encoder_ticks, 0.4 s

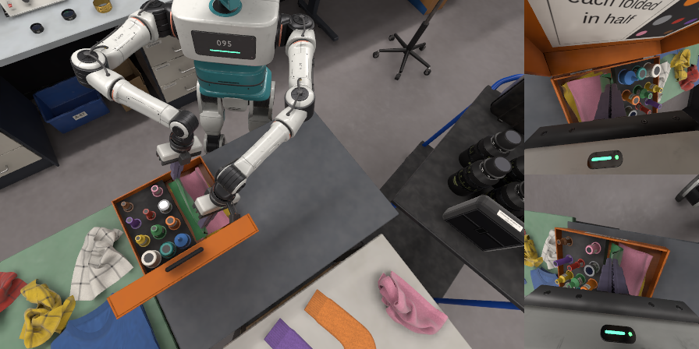R joints 102 22 -103 93 -97 92 -147, 520 -142 961, 22 -28 -93, -56 75 -36, 2. L joints 93 5 -99 44 -73 59 -107, 681 -19 961, 28 -38 -88, 53 -71 47, 2. Torso joints 364. Base. Camera 863 147 1849, -39 1 -92, -8 100 5
3213,2297,872,3108,947,3096,378,2,3112,2104,922,2544,1215,2724,825,2,364,0,0,2048

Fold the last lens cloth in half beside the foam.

3182,2284,875,3116,950,3075,406,2,3105,2116,902,2564,1208,2755,837,0,364,0,0,2048
